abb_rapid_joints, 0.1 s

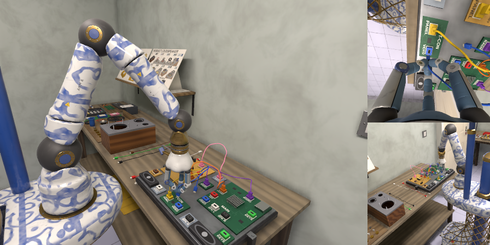R joints -4 18 -32 128 16 38 -18, 379 -144 130, 1 0 -100, 94 -35 1, 0, tips 0 -9 145, 7 4 146, -6 2 145. Torso joints 564. Base. Camera 17 -637 588, 57 75 -33, 80 -60 2
MoveAbsJ [-4.1,17.9,-31.9,127.7,15.8,37.6,-18.5], vmax, fine, tool0;
g_MoveTo 0.0;
Set_thumb [0.0,-8.5,145.2];
Set_index [7.1,4.2,146.0];
Set_middle [-6.2,1.7,145.3];
Set_torso [563.8];
Set_base [0.0,0.0,0.0];

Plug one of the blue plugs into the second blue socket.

Set_thumb [0.0,0.4,140.0];
Set_index [0.9,-7.2,139.7];
Set_middle [-1.5,0.2,142.9];
Set_base [-0.1,0.0,0.0];
